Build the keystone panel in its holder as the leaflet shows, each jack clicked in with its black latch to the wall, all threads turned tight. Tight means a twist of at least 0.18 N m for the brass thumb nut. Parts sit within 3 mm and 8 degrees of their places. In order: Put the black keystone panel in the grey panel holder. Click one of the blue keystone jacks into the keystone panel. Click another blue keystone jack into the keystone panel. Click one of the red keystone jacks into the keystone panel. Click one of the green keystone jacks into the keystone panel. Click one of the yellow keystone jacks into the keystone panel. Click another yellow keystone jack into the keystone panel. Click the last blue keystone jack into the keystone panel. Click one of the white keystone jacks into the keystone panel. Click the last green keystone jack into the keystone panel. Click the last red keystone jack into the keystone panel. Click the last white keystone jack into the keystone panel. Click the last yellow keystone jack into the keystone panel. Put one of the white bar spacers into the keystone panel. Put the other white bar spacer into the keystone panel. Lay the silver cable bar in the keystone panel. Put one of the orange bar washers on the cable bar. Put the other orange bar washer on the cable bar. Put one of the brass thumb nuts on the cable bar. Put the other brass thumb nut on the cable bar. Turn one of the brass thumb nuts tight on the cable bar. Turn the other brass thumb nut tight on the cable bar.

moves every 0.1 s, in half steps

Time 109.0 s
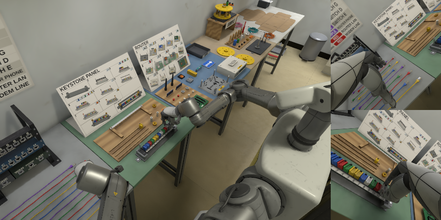C545 R515735450500600501423499564006t516535634i517565636m507548568r489546560e612692480 L443704350501600500563500422104t509510633i525388635m506387635r489387631e486634247

R503514500t503532486
R503516500t503532486
R503518500t502532486
R503522503t502532487
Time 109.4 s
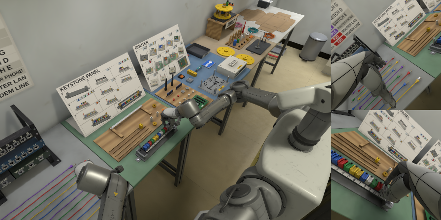C545 R515736450499600501423499564006t516535634i517565635m507548568r489546560e612693479 L444703350500600500563500422104t509510633i525388635m506387635r489387631e486634247

R503526503t502532487
R503524503t502532487
Rt504532486
R503518500t504532486
Rt504532486
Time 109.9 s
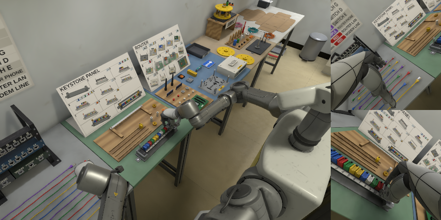C545 R515737451499600501423499564006t516534634i517564635m507548568r489546560e612693479 L443703350500600500563500422104t509510633i525388635m506387635r489387631e486634247

R503516500497500500500t503525491i505475489
R504508502t501509498i502491498
R504500502t500500501i500501500e500494503
R503500500t500499500
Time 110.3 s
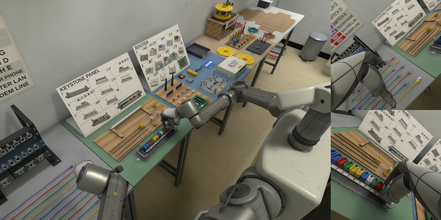C545 R515737451500600500423500564009t515532634i517566636m507548568r489546560e612693479 L443704350501600500563500422104t509510633i525388635m506387635r489387631e486634247

R503498500i500501500
R504486499t500500499
R503470500t500499500i500503500
R494450502t499494499i499508499m500499503r500499503
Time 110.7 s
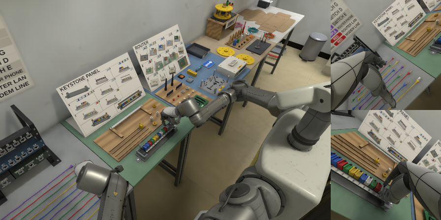C545 R515734451500600500423500564011t515531634i517568636m507548568r489546560e612692480 L443703350500600500563500422104t509510633i525388635m506387635r489387631e486634247

R481438506t499494500i499508499m500497505r500499506
R451452514t499496500i499505500m500499507r500499506e452466500
R419476521t500500501m500500507r500499506e434472489
R401500521m499501506r500499505
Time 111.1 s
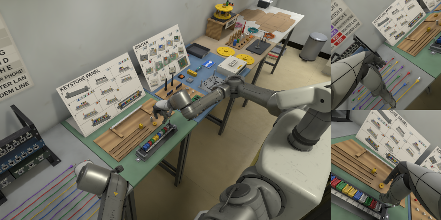C545 R502726454500600500423500564019t515526634i516575635m507546576r489545568e603685480 L443703350500600500563500422104t509510633i525388635m506387635r489387631e486634247

R400514516501498501500t500501500m499501504r500499504
R407520513501498501500
R416522510501498501500m500500502
R436528506i500499500
